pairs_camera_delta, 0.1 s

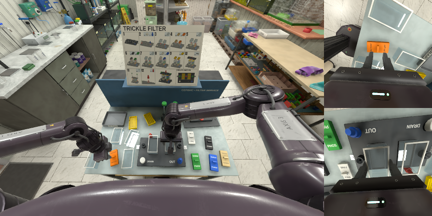R 47 213 653, 0 61 79, -100 -1 1, 58. L -299 258 607, 0 61 79, -30 -76 58, 28. Base. Head 0 52. Camera 731, 0 -61 -79

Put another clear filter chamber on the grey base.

R: position x=+0 y=+0 z=+0 grip=-4 | L: position x=-1 y=+4 z=+5 rotation rx=-0.1 ry=-0.9 rz=-1.2 | base forward=+0 left=+0 turn_left=+0.0 | head pan=-0.1 tilt=+0.0
